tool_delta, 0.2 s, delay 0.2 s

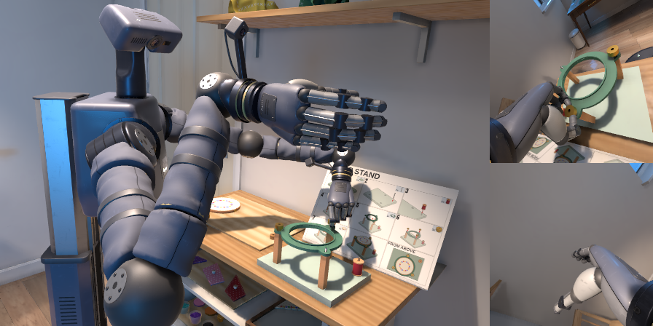R 152 45 481, 100 0 -3, -3 7 -100, 96, tips 15 -12 123, 21 106 124, 4 106 125, -13 107 122, -28 104 102. L 284 468 1034, 0 100 -1, 22 1 97, 10, tips 18 -30 106, 18 -63 108, 6 -45 62, -10 -43 56, -22 -41 51. Base. Camera 600, 1 26 96, 100 -4 0

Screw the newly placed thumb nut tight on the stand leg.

R500500500 L500500500499500473503t500503500i500498500m500501501r500501500l501501501 B500500500
